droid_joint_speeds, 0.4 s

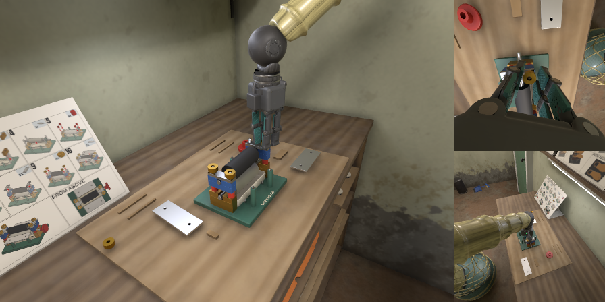R joints 140 37 21 110 -58 -52 -19, 698 -315 144, 0 0 -100, -84 55 0, 27. Torso joints 609. Base. Camera 519 302 464, 38 -79 -48, -91 -40 -5

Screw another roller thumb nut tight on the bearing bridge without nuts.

[-0.14, 0.23, 0.29, -0.01, -0.24, -0.24, -1.94, 0.76, -0.003, 0.000, 0.000, 0.000]
